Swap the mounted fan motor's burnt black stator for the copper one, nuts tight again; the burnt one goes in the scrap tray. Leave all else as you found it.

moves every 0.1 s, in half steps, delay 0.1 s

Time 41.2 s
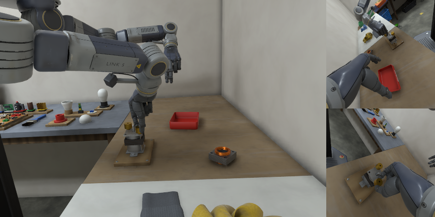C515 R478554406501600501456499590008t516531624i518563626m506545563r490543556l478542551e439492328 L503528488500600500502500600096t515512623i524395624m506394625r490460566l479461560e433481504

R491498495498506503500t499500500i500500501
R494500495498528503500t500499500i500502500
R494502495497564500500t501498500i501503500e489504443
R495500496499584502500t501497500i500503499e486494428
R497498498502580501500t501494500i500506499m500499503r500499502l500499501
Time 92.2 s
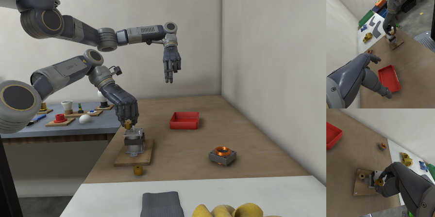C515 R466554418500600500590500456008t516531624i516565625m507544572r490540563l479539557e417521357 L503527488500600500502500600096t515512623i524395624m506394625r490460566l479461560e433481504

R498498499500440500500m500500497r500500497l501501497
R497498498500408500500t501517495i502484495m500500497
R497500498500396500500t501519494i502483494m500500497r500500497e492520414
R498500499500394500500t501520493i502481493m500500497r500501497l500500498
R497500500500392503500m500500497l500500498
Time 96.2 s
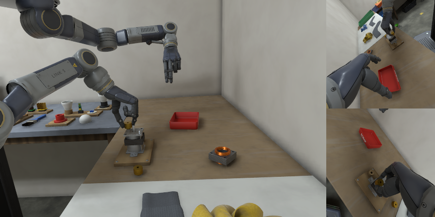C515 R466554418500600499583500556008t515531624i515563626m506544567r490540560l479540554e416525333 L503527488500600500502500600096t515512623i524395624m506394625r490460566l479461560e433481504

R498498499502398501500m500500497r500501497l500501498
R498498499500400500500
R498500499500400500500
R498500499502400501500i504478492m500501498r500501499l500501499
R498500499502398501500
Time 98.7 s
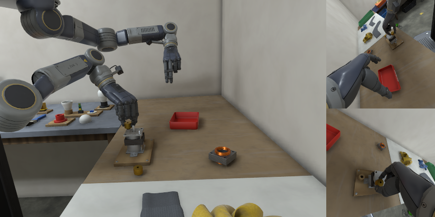C515 R466554418500600500589500453009t515530625i515566626m507544574r490540566l478539559e417521358 L503527488500600500502500600096t515512623i524395624m506394625r490460566l479461560e433481504

R497500498498490499500t501515494i503481494m500500497r500500497l501500497
R497500498500468500500t501521493i504477492
R496498499500428500500m500500497r500500497
R497498498500402500500m500500497r500500497l501500498
R497498498502394501500m500500497l501500498e492518417
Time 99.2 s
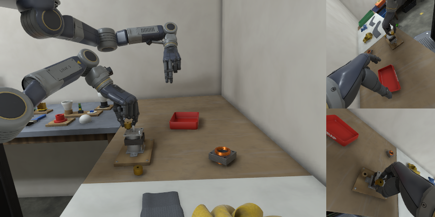C515 R466554418500600500600500501008t515531624i515564625m507544570r490540562l479539556e416525345 L503527488500600500502500600096t515512623i524395624m506394625r490460566l479461560e433481504

R497498500502394501500m500500497r500500497l500500498
R497500500500392500500m500500497r500500497l500500498
R498500499500394500500
R498500499500396500500m500500497r500501497l500501498
R498500499502398501500
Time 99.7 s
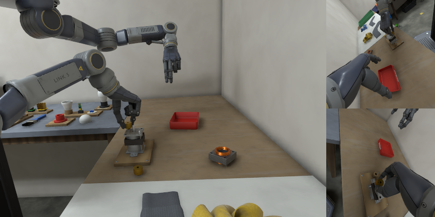C515 R466554418500600499552501585008t515531624i515564625m507544566r490540558l479540553e418523329 L503527488500600500502500600096t515512623i524395624m506394625r490460566l479461560e433481504

R498500499502398501500t502521493i503480493m500500497l500501498
R498500499500396500500
R498500499499394502500m500501498r500501499l500501499
R499498502500412503500t500513496i502488496m500501500
R499498502502456501500t499502500i500498500m500500501r500500501l500500501
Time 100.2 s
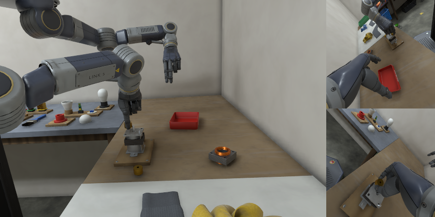C515 R466554418500600499463501593009t517530624i515563625m507545563r490542556l478541551e430510337 L503527488500600500502500600096t515512623i524395624m506394625r490460566l479461560e433481504

R497498500500506500500t499499500i500501500r500499501
R496500499498558499500t498498500i500503500e478528460
R496502499498592499500t498498500i500504500
R496500499500600500500t499497500i500504500
R496498499501600498500t500498499i500502500
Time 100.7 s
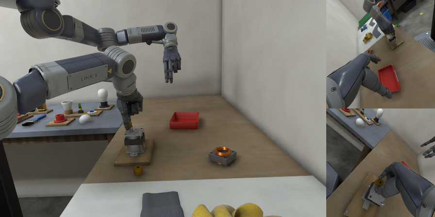C515 R466554418500600499515501599014t515526625i515567625m507544564r490541558l478541552e424518328 L503527488500600500502500600096t515512623i524395624m506394625r490460566l479461560e433481504

R497498500501600498500t500498499i500501500m500499503r500500502l500500501
R497498500500600500500t500499500m499499506r500498503l501498503
R497500500500602500500i500501500m499500506r500500505l500499503
R498500499498606499500m500500503r500500504
R497500498498610499500m500500502r500500503l501499503
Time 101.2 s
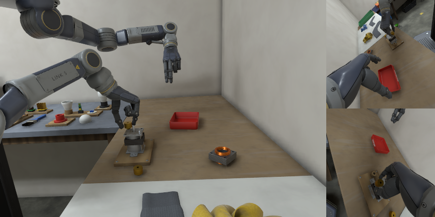C515 R466554418500600500590500543017t515524625i515569625m506543570r490540562l478540555e416526335 L503527488500600500502500600096t515512623i524395624m506394625r490460566l479461560e433481504

R497500498498610499500t500503500i500498500m500500505r500500504l501499504e512484584
R498498499497610500500t500506500i500496500
R498498499497608500500i500496500
R496498499498572499500t500505500i500495500
R494498498498528499500t500500499i500495500
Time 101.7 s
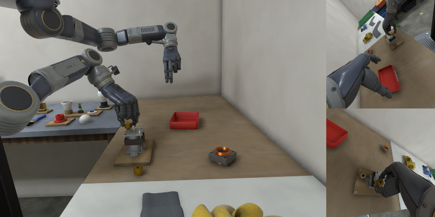C515 R466554418501600501589500454010t515530625i515567626m506543575r491540566l479539559e418521357 L503528489500600500502500600096t515512623i524395624m506394625r490460566l479461560e433481504

Rt500506498i500494498m500500499
Rt501511496i502488496m500500497r500500497l500501498
Rt502518495i503483494l501500497
R496498499499498502500t501520493i503480493m500500497
R497498500499492502500m500500497r500500497l501500498
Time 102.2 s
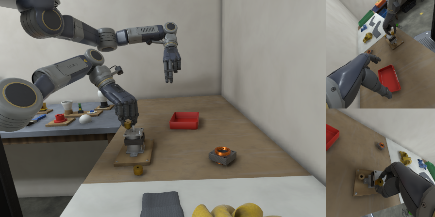C515 R466554418500600500588500452007t516532624i516565625m506543572r491540563l479539557e418520358 L503527488500600500502500600096t515512623i524395624m506394625r490460566l479461560e433481504

R498498499500458500500t500517495i502482494m500500497l500500498
R497498498500416500500t500516495m500500497r500500497l500500498e498524422
R497500495502396501500t500515495i503484495m500500497r500500497l500500498
R498500496502390501500t500518494i503482494m500500497l500501498
R497500498500390500500t500519493i503481493m500500497r499501497l500501498e497506421
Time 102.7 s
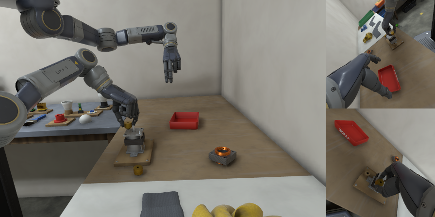C515 R466554418499600500597501524007t516532624i515564625m507544567r491540559l479539554e416526340 L503527488500600500502500600096t515512623i524395624m506394625r490460566l479461560e433481504

R498500499500390500500m500500497l500501498
R500498497502394501500
R500498497503398500500m500501498r500501499l500501499
R501500498503400500500
R501500498502400501500
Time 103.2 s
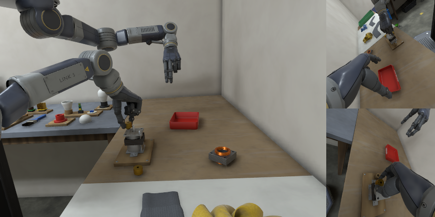C515 R465554418500600499533501594008t516531624i515563624m507544563r490541557l479541551e421520328 L503527488500600500502500600096t515512623i524395624m506394625r490460566l479461560e433481504

R501500498500398500500m500501499r500501499l500501499
R503500500502394501500
R502498501502414501500t499511497i501490497
R500496503503460500500t499501500i500499500m500499501r500500501l500499501
R499498502503512500500t498499500i500502500r500499501
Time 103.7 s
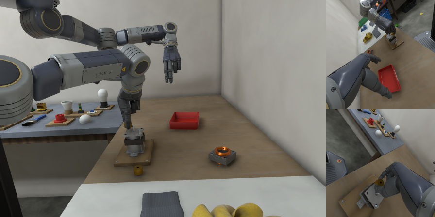C515 R466554418500600499458501591009t518530624i515563624m507545563r490542556l478542551e431509337 L503528488500600500502500600096t515512623i524395624m506394625r490460566l479461560e433481504

R500500500500564500500t498498500i500503500
R498500499500592500500i500503500e464542448
R496498499501598498500
R497498500501596498500i500499500
R496498502500598500500i500499500
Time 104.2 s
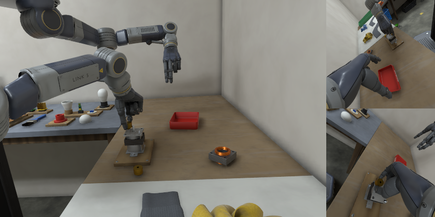C515 R466554418500600499534501594013t517527624i515567625m507544564r490541557l478541552e422519327 L503527488500600500502500600096t515512623i524395624m506394625r490460566l479461560e433481504

R497498500500600500500
R497498500501602498500
R498498499500606500500
R498500499498610499500t500499500e505498573
R500502497498610499500t499502500i500503501m500499509r500499507l501498506
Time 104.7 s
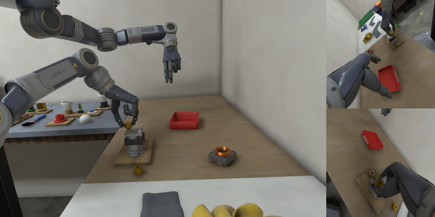C515 R466554418500600501597500524013t517527624i515566625m507544564r490541557l478541552e417525339 L503527488500600500502500600096t515512623i524395624m506394625r490460566l479461560e433481504

R500500497498610499500t499504500m500499511r500499509l501498508
R497498498497608500500
R496498499497572500500t499501500i500498500
R496498499t501507498i501492498m500501500r500501500l500501500
R498498496499502502500t501513496i502485496m500500497r500500497l500500498
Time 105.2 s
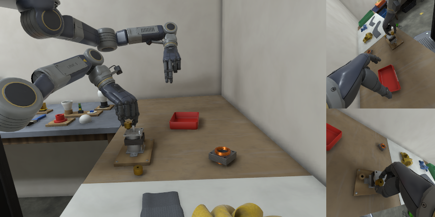C515 R466554418500600500588500453010t515530624i515567625m507543574r490540566l479539559e418520357 L503527489500600500502500600096t515512623i524395624m506394625r490460566l479461560e433481504

R497498498500494500500t501517494i502483494l501500497
R497498498500492500500i502485495m500500497r500500497l501501497
R497498498500488500500t501517494i502484495m500500497r500500497l501501497e506498489
R497498498500456500500t501519494i503482495m500500497r500500497
R497498498499418502500i503482494m500500497r500500497l500500498
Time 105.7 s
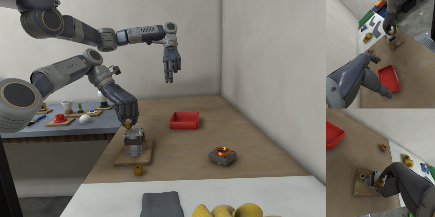C515 R466554418500600500595500469007t516531624i516564625m507543569r490540561l479540555e419521352 L503527489500600500502500600096t515512623i524395624m506394625r490460566l479461560e433481504

R497498498499398502500m500500497r500500497l500500498e495520414
R497500498500394500500m500500497l500500498
R498500499502392501500t501520493m500500497r500501497l500501498
R498498499502392501500e508490435
R498498499503396500500m500501498l500501499
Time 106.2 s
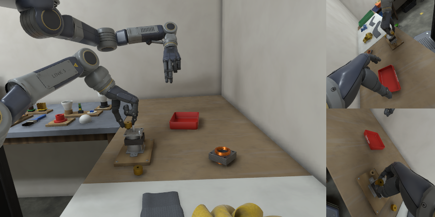C515 R466554418500600499577501564007t516531624i517564625m507544565r491541557l479541552e418524331 L503527488500600500502500600096t515512623i524395624m506394625r490460566l479461560e433481504

R500498500502402501500m500501498r499501499l500501499
R500498500502402501500
R500498500502402501500
R500498500502402501500r500502499
R500498500500398503500
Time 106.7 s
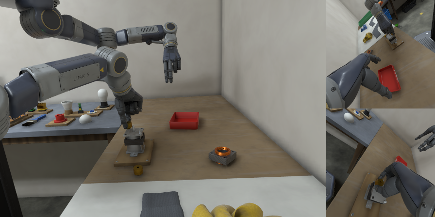C515 R466554417501600499494501600008t517531624i517564625m507545563r490542556l478542551e427514329 L503527488500600500502500600096t515512623i524395624m506394625r490460566l479461560e433481504

R500494503502414501500
R498490503502454501500
R498488503
R498490503
R496492502
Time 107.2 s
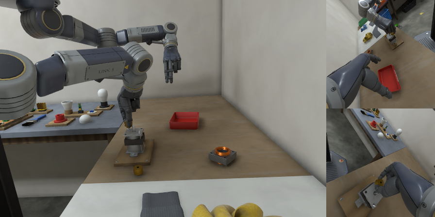C515 R466553418500600499456501590008t516531624i517564625m507545563r490543556l478542551e432507337 L503527488500600500502500600096t515512623i524395624m506394625r490460566l479461560e433481504

hold
hold
hold
R497484500
R496472499
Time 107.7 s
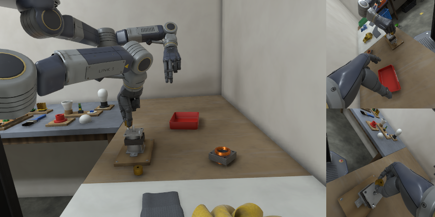C515 R466551418500600499456501590007t515532624i517564625m507545563r490543556l478542551e432507337 L503527488500600500502500600096t515512623i524395624m506394625r490460566l479461560e433481504

R495470493t502516495i501486496m500501500
R497474488500502500500t502510497i500492498m500501499
R497480482500506500500t502512496i500490497
R496488476500512500500t503514496i501487496e497502472
R495496458500520500500t503516495i502485495e487514452
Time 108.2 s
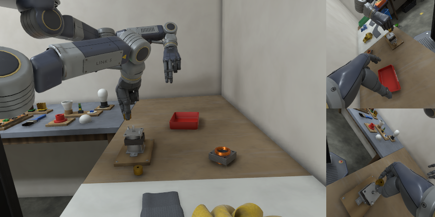C515 R466545414500600499460501592008t515532624i515565625m507545562r490543556l478542551e432506332 L503527488500600500502500600096t515512623i524395624m506394625r490460566l479461560e433481504

R493498438500528500500t503518494i503482494m500500501e474528436
R493498425500532500500t502519494e464534430
R492498420500534500500t502520493i503481493e457532432
R493500423500534500500e452530438
R493502425500534500500
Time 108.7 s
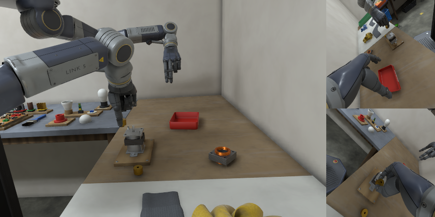C515 R464545395501600500490500599007t516532624i516564625m507545563r490543556l478542551e421515314 L503527488500600500502500600096t515512623i524395624m506394625r490460566l479461560e433481504

R494510434499534502500
R495524445499530502500
R495552458500518500500
R497576469
R497586482
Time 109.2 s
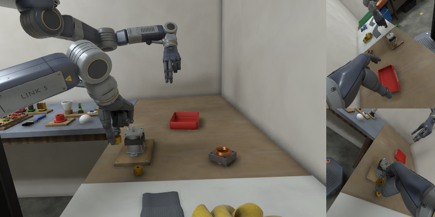C515 R463557381500600500511500599007t516532624i516564625m507545563r490543556l478542551e406525307 L503527488500600500502500600096t515512623i524395624m506394625r490460566l479461560e433481504

R498582493e477518507
R497562498
R497540498
R498528499
R498520499t501512496i502488496
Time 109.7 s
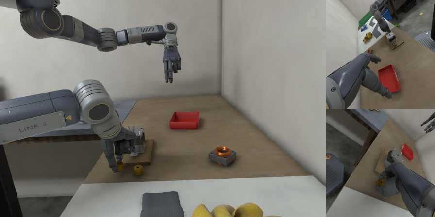C515 R463573380500600500511500599007t516532624i516564625m507545563r490543556l478542551e402528309 L503527488500600500502500600096t515512623i524395624m506394625r490460566l479461560e433481504

Rt500504499i500496499
Rt500499500i500501500
R497498500t500498500i500502500
Rt500497500i500503500
Rt500496500i500504500
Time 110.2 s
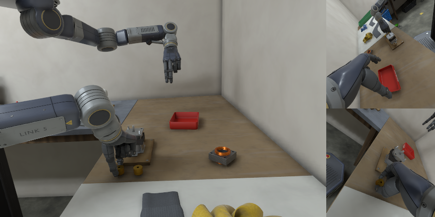C515 R464574380500600500511500599012t515529624i515567625m507546563r490543556l478542551e401529309 L503527488500600500502500600096t515512623i524395624m506394625r490460566l479461560e433481504

R497500498t500492500i500507500m500499505r500498504l501498502
Rt500492500i500504500m500498507l501498506
Rm500498507r500498507l500499504
R498494499i500501500m499500506r500500504l500499503
R498476499m499500504r500500502l500500502
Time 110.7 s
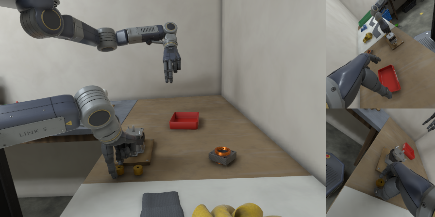C515 R463574380500600500511500599022t515521624i515573625m507543571r490541562l478540556e401529309 L503527488500600500502500600096t515512623i524395624m506394625r490460566l479461560e433481504

R498452499m500500503r500500502
R498434499m500500502l500500502
R497426500r500500502
R499424507r500500502l500500502e534474489
R502428520t500494500i500505500e544468497
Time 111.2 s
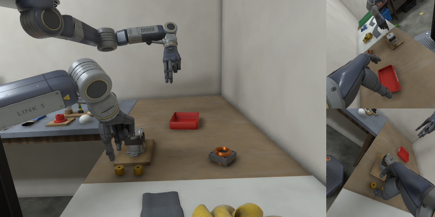C515 R464556381500600500511500599023t515520624i515574625m506544574r490541565l478539558e407524307 L503527488500600500502500600096t515512623i524395624m506394625r490460566l479461560e433481504

R508440545500496500500t500486500i500514500r500499501
R515454568500494500500t500482500i500518500
R520474587500492500500
R521490596501492498500
R518496589501494498500
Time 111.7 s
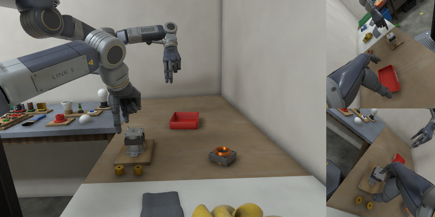C515 R469546400500600499505501600050t515502624i515592625m506544574r490540566l478540559e423515317 L503527488500600500502500600096t515512623i524395624m506394625r490460566l479461560e433481504

R515500574501494498500
R509508546e522482536
R502514520
R499512504
R497508500
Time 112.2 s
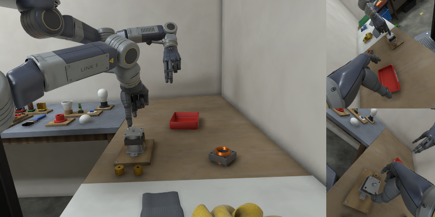C515 R472548412500600500503500600051t515501624i515592625m506544574r490540566l478540559e428512326 L503527488500600500502500600096t515512623i524395624m506394625r490460566l479461560e433481504

hold
hold
hold
hold
R498520496t500503500i500497500
R498540496502498501500t500508501i500492501m500500499
